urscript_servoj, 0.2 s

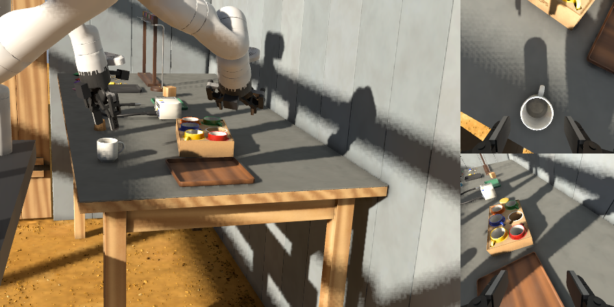R joints -26 52 -50 76 -13 43 71, 690 -119 184, 24 73 -64, 92 -38 -9, 72. L joints 80 28 39 105 -3 49 -76, 377 36 110, 22 14 -97, 53 -85 0, 67. Camera 347 -1595 502, 21 94 -28, 98 -20 5
servoj([-0.4513, 0.9098, -0.8656, 1.3315, -0.2343, 0.7526, 1.2403]) # right
rq_move(39) # right
servoj([1.4040, 0.4872, 0.6773, 1.8406, -0.0594, 0.8542, -1.3210]) # left
rq_move(54) # left

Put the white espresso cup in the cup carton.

servoj([1.3787, 0.5194, 0.6608, 1.8663, -0.0776, 0.7972, -1.3054]) # left
rq_move(10) # left
